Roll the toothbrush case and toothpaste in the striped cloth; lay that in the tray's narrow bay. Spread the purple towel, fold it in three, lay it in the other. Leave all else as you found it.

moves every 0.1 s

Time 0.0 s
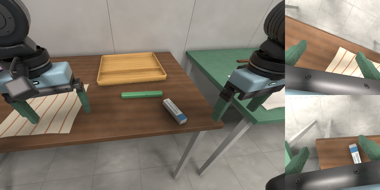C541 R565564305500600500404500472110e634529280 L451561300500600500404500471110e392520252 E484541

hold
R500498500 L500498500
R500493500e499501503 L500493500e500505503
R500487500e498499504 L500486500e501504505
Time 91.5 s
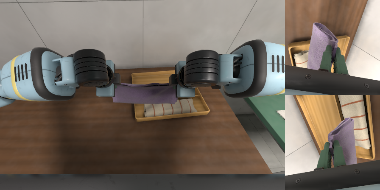C550 R537590339499582557501557418007e611542292 L472589338499582557499443582007e397556290 E500550

B500492499
hold
hold
hold
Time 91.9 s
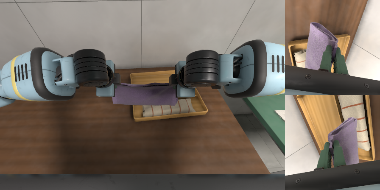C550 R537589339500582557501557418007e612542292 L472589338499582557499443582007e398556291 E500550

hold
hold
hold
hold
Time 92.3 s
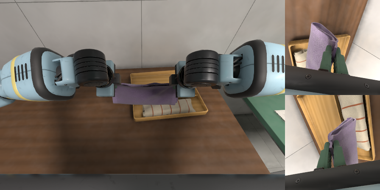C550 R537590339500582557501557418007e612542292 L472589338499582557499443582007e398556291 E500550

hold
hold
hold
hold
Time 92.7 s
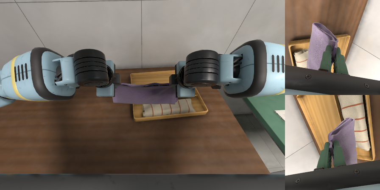C550 R537589339500582557501557418007e612542292 L472589338500582557499443582007e398556291 E500550

hold
R503500507501500500500 L503500506501500500500
R506501516502499500500 L507501515502499500500
R511502529503499500500 L512502526503499501500
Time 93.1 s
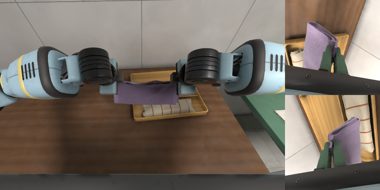C550 R539590344499581559502559419007e613542291 L474590343499581559498441581007e400556292 E500550

R515502540505498501500 L516502535505499501500
R518502547506498501500 L519501541506498500500
R519502549506498500500e503502498 L520502544506498500500
R519501550506498500500 L521502544506498500500
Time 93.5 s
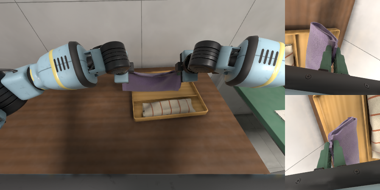C550 R546591364497576565503565424007e614544290 L482590361497576564496436576007e411557297 E500550

R518502549506498501500 L520502544507498500500
R518505549506497501500 L520505544507498501500
R519509549507497500500 L521509544506498501500e537500508
R518515550507498500500 L521515544506498500500e540503506
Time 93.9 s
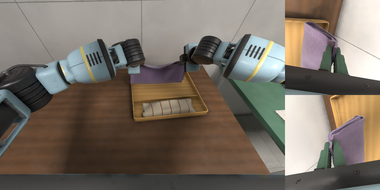C550 R555594385494570571506571430007e612547292 L490593380493571570495429571007e426557301 E500550

R518521548506498501500 L520521543507498500500e543507502
R516526542505498501500 L518527537505498500500
R515531533503498500500 L517531528
R511537513498498499500 L513537508498499499500
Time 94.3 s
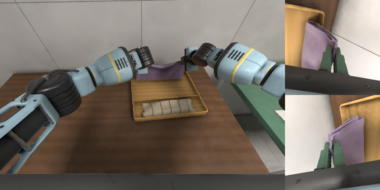C550 R562607402492567573507574433007e603554295 L498606394492568573493426567007e446561301 E500550

R507539493493499499500 L508539490494499499500
R504539475488500499500e504507497 L504540474489500499500
R504538464485500498500 L504538464485500498500
R505533459483500498500 L504533460482500498500
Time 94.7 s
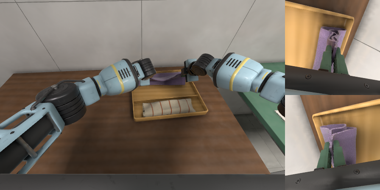C550 R564623390493580559509560420007e604558294 L500623383493580559491440580007e448569299 E500550

R504528458482500498500 L504527459482500498500
R504521462483500498500 L504522461483500498500e494507498
R503517465484500498537 L503517466484500498537
R503512474488500499500 L502511475488500499500
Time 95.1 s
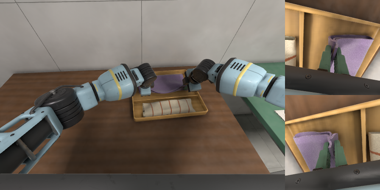C550 R566631376495591541510541409010e608559292 L502631368496591541490459591009e445573298 E500550

R502508484492500499500 L502507483492500500500
R501503493 L501503492496500500500
hold
R500500500499500500500
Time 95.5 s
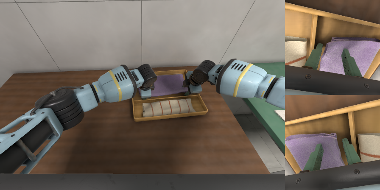C550 R566633371496594534511534407044e609559292 L502633364496594534489466593044e445574297 E500550

R500500500
hold
hold
R500492499500500500503 L500492499499500500503
R500483497498500500512 L500483498499500500512
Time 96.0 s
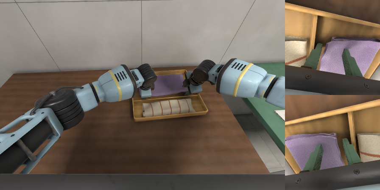C550 R566633371496594533511534406044e609559292 L502633364496594534489466593045e444573298 E500550

R502472495497500500500e506483500 L496472494498500500500
R504466491496500499500e508479499 L491467489497500499500
R506467486495500499500e512481494 L481467484496500499500
R508473481495500500500e514485492 L471473479495500500500
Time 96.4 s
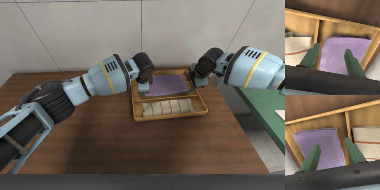C550 R568619367497596528511528405056e613551290 L498618359497595530489470595056e436569299 E500550

R510479479496500500500 L464479475495499500500
R511481478496500499500 L461481473496499500500
R511482477496500499500 L459482471495500500500e454495491
R511482477496500500500 L458482471495500500500e455493489
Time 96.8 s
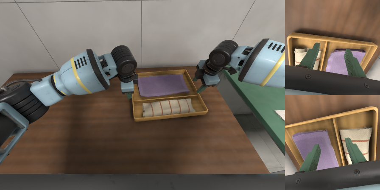C550 R572610357498597523511523403056e620546285 L482609347497597524489476596056e417567296 E500550

R512482477496500500500 L458482472495500500500e457493487
R512482477496500499500 L460483472495500500500
R511482478496500499500 L461483473495500500500
R509484480496500500500 L463484475496500500500
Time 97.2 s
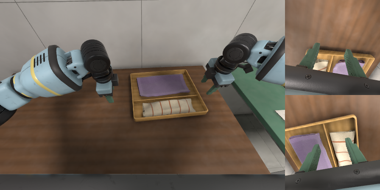C550 R577602347498599517511517402056e627542279 L465601334498598517489482598056e400564290 E500550

R507488485497500500500 L472488481497500500500
R505493491498500500500 L483493488497500500500
R503497496 L492497495
hold
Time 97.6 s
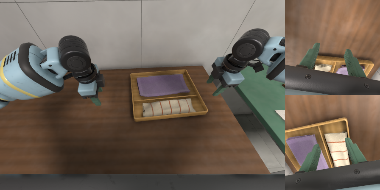C550 R580598342498599514511514402056e630541276 L456597328498599514489486598056e392562285 E500550

L500500500
hold
hold
hold
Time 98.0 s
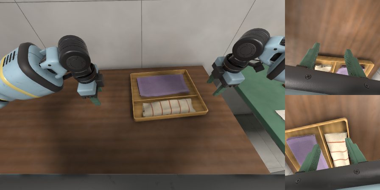C550 R580598342498599514511514402056e630541276 L456597328498599514489486598056e392562285 E500550

hold
hold
hold
hold
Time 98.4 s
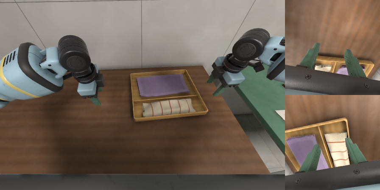C550 R580598342498599514511514402056e630541276 L456597328498599514489486598056e392562285 E500550

done
